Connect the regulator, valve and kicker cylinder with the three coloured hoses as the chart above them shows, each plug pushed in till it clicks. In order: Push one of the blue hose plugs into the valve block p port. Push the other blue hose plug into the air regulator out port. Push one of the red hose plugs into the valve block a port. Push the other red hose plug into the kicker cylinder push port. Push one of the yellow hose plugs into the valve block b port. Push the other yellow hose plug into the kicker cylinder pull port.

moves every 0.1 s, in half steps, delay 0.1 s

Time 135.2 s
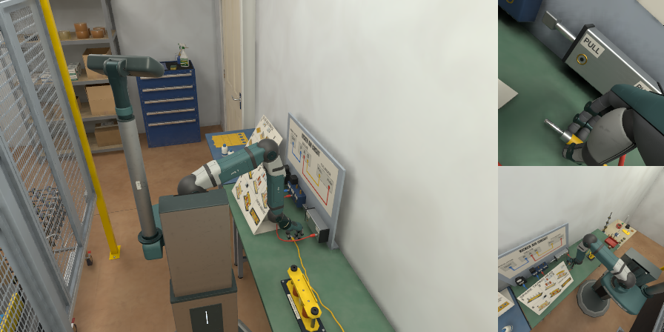C532 R557808573500600508596498527013t515529626i524556626m506557625e519669553

Rt500509498i499497499m500498499
Rt501518495i498494497m500495497
Rt502527490i497491495m499492495
Rt503529489i497489495m499490495
Ri497488495m499490495
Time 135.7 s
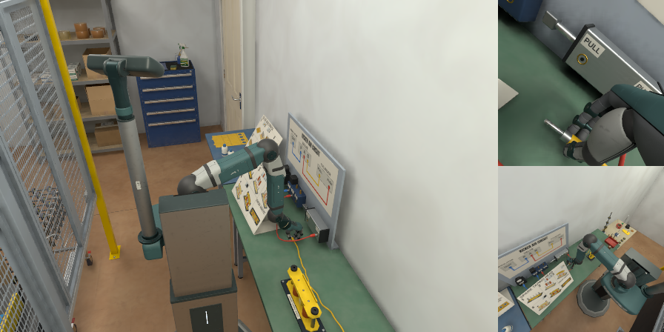C532 R557808573500600508596498527009t515532625i523555625m506556625e519669553

R497498497498498500500m499489495
R489492495497498503500i498487495
R475478492496498507500
R463464493495498511500
R461446501494498517500
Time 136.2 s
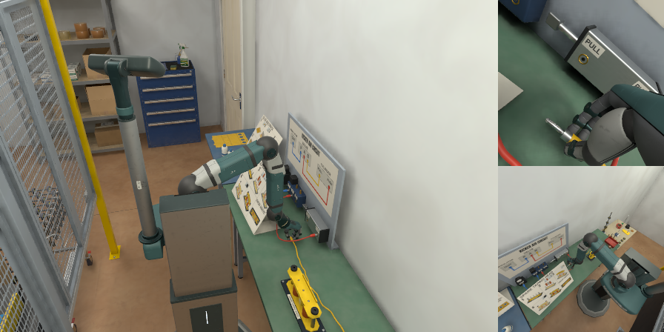C532 R552804571495600505596503529009t515533625i524556626m506556625e517663552

R467432517497500520500
R489426538502506519500
R511428556506512516500
R527434566509516513500
R534440572512518511500
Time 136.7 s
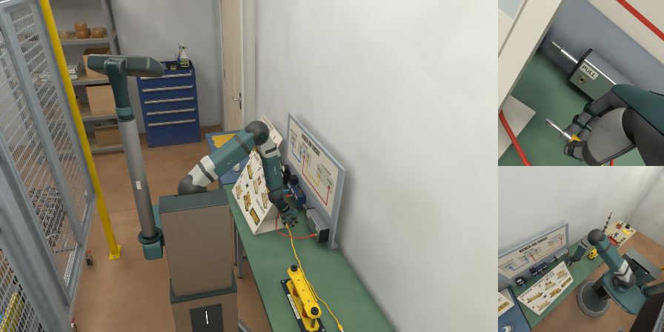C532 R550786582481598509596517523009t515533625i524556626m506557625e507647554

R537446575514520510500
R538450579515520508500
R533458582514522510500
R527464585513522514500
R511478589512524517500
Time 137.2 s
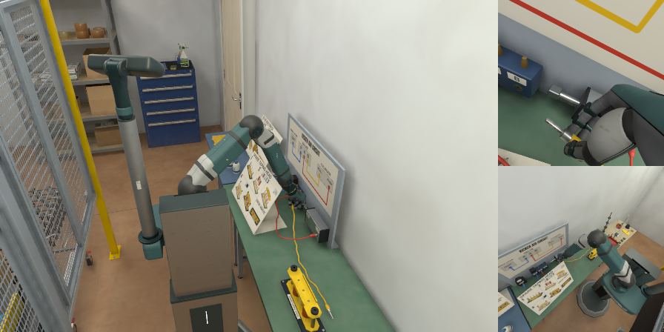C532 R558774603475594524597524507009t515533625i524556626m506557626e502645559

R494492591510524519500
R476508589507524520500
R462518587505524522500
R457522584503526523500
R457520582503526521500
